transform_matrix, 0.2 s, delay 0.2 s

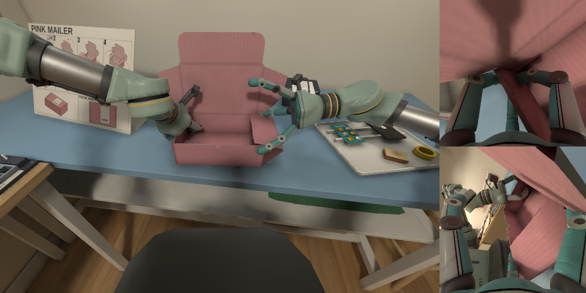R 501 -93 110, 7 98 -21, -1 -21 -98, 142, tips 0 -88 144, 79 45 142, -79 45 142. L 567 112 28, 65 -6 -75, -20 -98 -9, 3, tips 0 15 132, 5 -5 133, -5 -4 133. Base. Head 0 41. Camera 106 -1 357, 75 0 -66, 0 -100 0
right matrix: 0.998 -0.015 0.066 0.501 -0.067 -0.207 0.976 -0.093 -0.001 -0.978 -0.207 0.110; gripper: 0.142; thumb: 0.000 -0.088 0.144; index: 0.079 0.045 0.142; middle: -0.079 0.045 0.142
left matrix: 0.729 -0.202 0.654 0.567 -0.212 -0.975 -0.064 0.112 0.650 -0.092 -0.754 0.028; gripper: 0.003; thumb: 0.000 0.015 0.132; index: 0.005 -0.005 0.133; middle: -0.005 -0.004 0.133
base: 0.000 0.000 0.000
head: -0.001 0.722

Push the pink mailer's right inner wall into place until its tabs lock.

right matrix: 0.998 -0.008 0.064 0.502 -0.064 -0.200 0.978 -0.090 0.005 -0.980 -0.200 0.108; thumb: 0.000 -0.106 0.130; index: 0.085 0.055 0.135; middle: -0.083 0.056 0.135
left matrix: 0.699 -0.193 0.689 0.568 -0.220 -0.974 -0.050 0.113 0.681 -0.117 -0.723 0.016; gripper: 0.011; thumb: 0.000 -0.001 0.120; index: -0.017 0.010 0.109; middle: 0.018 0.010 0.109
